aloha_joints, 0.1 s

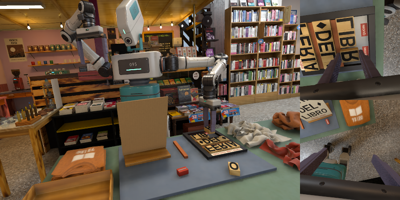R joints 155 34 -114 99 -37 99 -122, 338 -156 483, 0 0 -100, 0 -100 0, 128. L joints 91 100 -112 125 77 -73 -39, 275 438 76, 0 0 -100, -91 -41 0, 50. Torso joints 393. Base. Camera 1127 297 423, -96 -20 -20, -19 98 -8
[1.583, 1.750, -1.962, 2.183, 1.346, -1.266, -0.677, 0.39, 2.702, 0.589, -1.994, 1.725, -0.646, 1.736, -2.133, 1.00, 0.393, 0.000, 0.000, 0.000]

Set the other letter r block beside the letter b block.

[1.576, 1.753, -1.964, 2.177, 1.341, -1.258, -0.705, 0.35, 2.702, 0.589, -1.994, 1.724, -0.646, 1.736, -2.133, 1.00, 0.393, 0.000, 0.000, 0.000]
